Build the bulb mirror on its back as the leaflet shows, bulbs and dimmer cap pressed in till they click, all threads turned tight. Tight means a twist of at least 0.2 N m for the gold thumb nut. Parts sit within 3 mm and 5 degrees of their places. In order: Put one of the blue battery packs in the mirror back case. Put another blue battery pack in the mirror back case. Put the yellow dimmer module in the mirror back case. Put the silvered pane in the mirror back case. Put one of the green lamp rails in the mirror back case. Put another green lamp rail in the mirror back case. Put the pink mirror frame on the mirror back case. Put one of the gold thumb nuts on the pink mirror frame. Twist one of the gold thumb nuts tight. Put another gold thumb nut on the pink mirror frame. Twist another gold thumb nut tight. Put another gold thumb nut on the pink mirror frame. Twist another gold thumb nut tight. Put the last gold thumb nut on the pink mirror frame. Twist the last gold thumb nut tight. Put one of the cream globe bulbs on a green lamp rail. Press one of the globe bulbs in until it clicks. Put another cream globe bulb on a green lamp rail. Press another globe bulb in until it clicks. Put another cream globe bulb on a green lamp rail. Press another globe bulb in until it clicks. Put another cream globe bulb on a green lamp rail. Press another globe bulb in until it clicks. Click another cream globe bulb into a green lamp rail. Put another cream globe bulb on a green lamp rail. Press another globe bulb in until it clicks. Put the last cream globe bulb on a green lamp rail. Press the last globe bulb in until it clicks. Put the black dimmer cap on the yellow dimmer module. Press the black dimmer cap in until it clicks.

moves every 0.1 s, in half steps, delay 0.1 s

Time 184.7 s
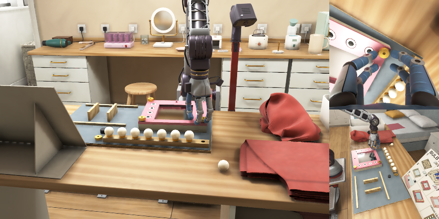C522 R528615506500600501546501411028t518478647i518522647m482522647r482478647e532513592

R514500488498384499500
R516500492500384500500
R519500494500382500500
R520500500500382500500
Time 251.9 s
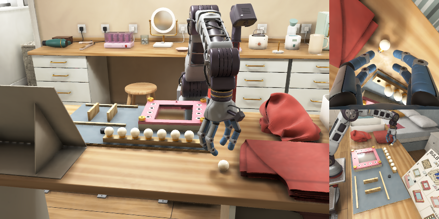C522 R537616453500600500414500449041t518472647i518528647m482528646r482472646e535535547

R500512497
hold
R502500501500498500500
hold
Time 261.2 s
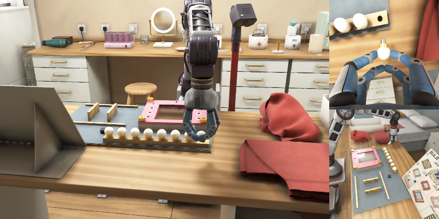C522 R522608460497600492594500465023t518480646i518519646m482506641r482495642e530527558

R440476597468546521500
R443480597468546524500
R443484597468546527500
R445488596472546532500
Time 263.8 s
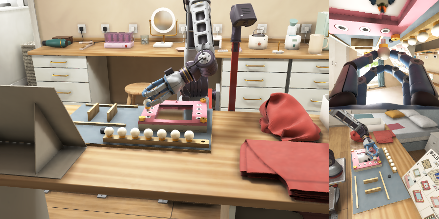C522 R482602522413547490511499401023t518480646i518519646m482506641r482495642e534511601

R500510500
hold
hold
hold
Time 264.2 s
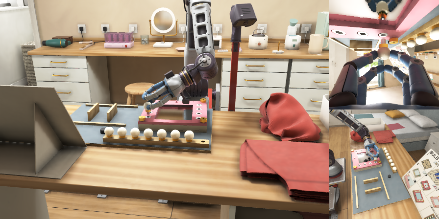C522 R482603522413547490511499401023t518480646i518519646m482506641r482495642e534511600

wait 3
R498504499500498500500
R498508499
R498508499
R500508500
R500508500
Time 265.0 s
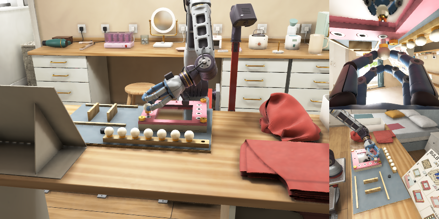C522 R481605521413547489512499401023t518480646i518519646m482506641r482495642e534512598

R500510500
R499514502
R499514502
R500508500
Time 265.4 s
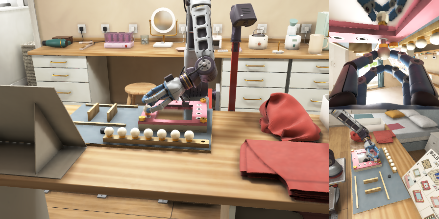C522 R481607522413547489512499401023t518480646i518519646m482506641r482495642e534512597

hold
hold
R500504500t500514495i500482494m500492497r500508497
R500508500t500505499i500494499m500497499r500503499
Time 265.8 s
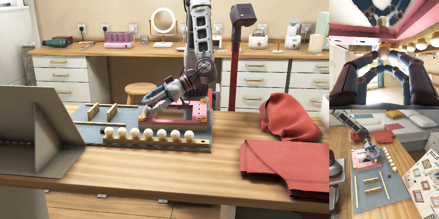C522 R481608521413547489512499401024t518480646i518520646m482506642r482495642e534512596

Rt500499500i500501500m500501500r500499500
R500498500
R500486497t500499499
R500474493i500500499m500501500r500499500
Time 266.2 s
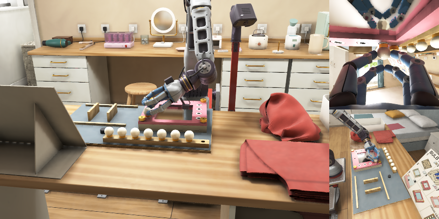C522 R481608521413547489512499401027t518478646i518521646m482508642r482493642e534512596

R500472483t500497500i500503500m500504500r500496500
R501478471t500493501i500507501m500514503r500485503
R501490468i500507501m500517504r500483504
R500500473t500496500i500504500m500515503r500485503
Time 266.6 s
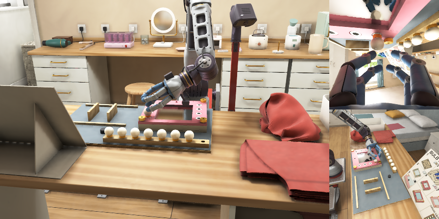C522 R481603517413548489512499401035t518474646i518525647m482515643r482485644e534512597

R501508486t500499500i500502500m500509502r500491502
R501512496m500505501r500495501
R500512500
R500514500
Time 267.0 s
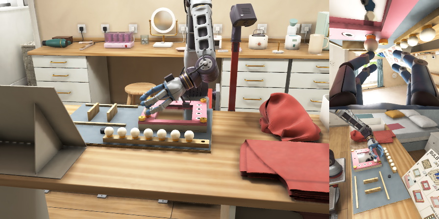C522 R481604514413547489512500401040t517472646i518528647m482527646r482473646e534513593

R500516500r500499500
R500516500
hold
Rt503501501
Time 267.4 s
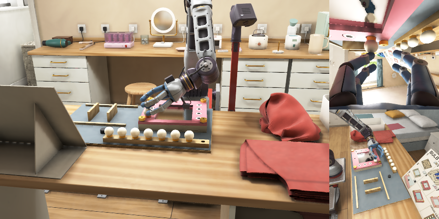C522 R482605514412547490512501401040t516472647i518528647m482527646r482472646e534513592

R498512499t504501501
hold
R498510499t505501500
R497500500t504501500
R498490499t504501500
R507482490496506495500t503501500
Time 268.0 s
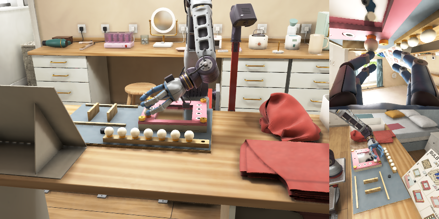C522 R481604514413547490512500401040t519472647i518528647m482527646r482472646e534513593

R516478477498516489500t502501500
R522482449499532477500t499500500
R525488424499546464500t498499500
R528498409494554456500
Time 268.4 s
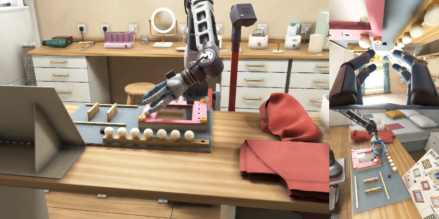C522 R485601507418558504495499400039t520473647i518528647m482527646r482472646e534514588

R528508409492556457500
R525522422489548465500t499500500
R518530441489536475500
R509528467493520485500
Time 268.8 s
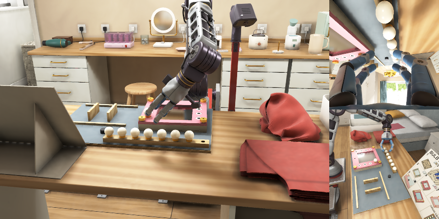C522 R491604490444579525458499409040t519472647i518528647m482527646r482472646e531522565

R502524487497508493500
R501514498
R500508500
hold
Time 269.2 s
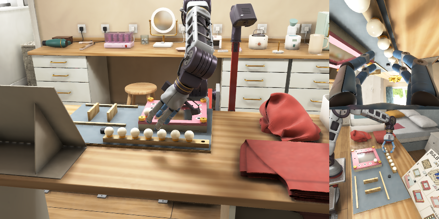C522 R492609487450582527452500412040t518472647i518528647m482527646r482472646e530526559

hold
hold
R499516502
R497532500498500499500
R498534499
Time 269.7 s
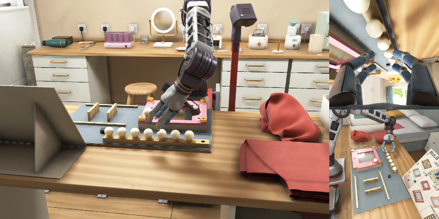C522 R492610487449582527452500412040t518472647i518528647m482527646r482472646e530526559

R500526500
R500516500
hold
hold
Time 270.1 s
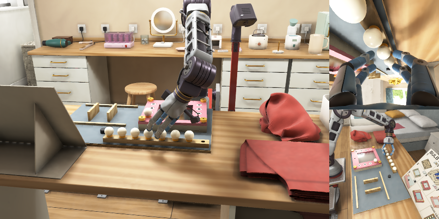C522 R492616487450582527452499412040t518472647i518528647m482527646r482472646e530527558

R500500500t500502500i500498500m500499500r500501500
R500502500t500506500i500495500m500495500r500505500
Rt500509500i500491500m500492500r500508500
Rt500505500i500490500m500490500r500511500
Rt500505500i500495500m500496500r500505500
Rt500500499i500500499m500496500r500505500
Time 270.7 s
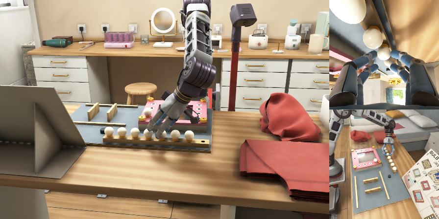C522 R492616487450582527452499412028t518478647i518522647m482521646r482479647e530527558

Rt500506498i500493497m500496498r500504498
Rt500512496i500483494m500487495r500513495
Rt500518494i500474490m500479491r500521491
R500496500t500518493i500474490m500481492r500519492
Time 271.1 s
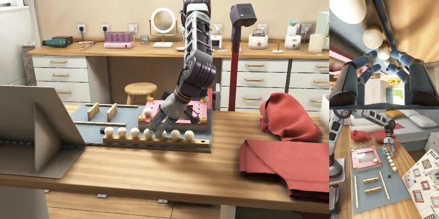C522 R492616487450582527452499412025t518479647i518520646m482512644r482489644e530527558

R500478500t500519492i500473489
R505458504
R522446521
R542446540
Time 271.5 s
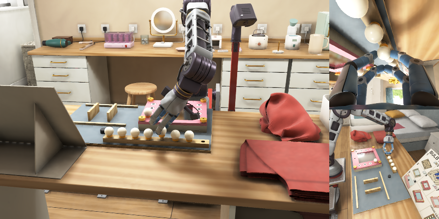C522 R493610488450582526452499412024t518480646i518520646m482506642r482495642e531525562

R567454561
R584468578
R594480588
R594490588
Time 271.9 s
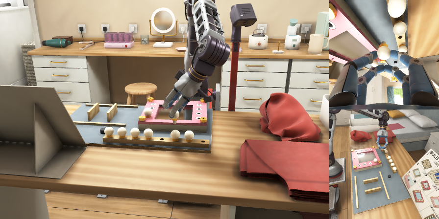C522 R506602499450582526453499412024t518480646i518520646m482506642r482495642e535519573

R585502576
R569512562
R541518539
R517520517
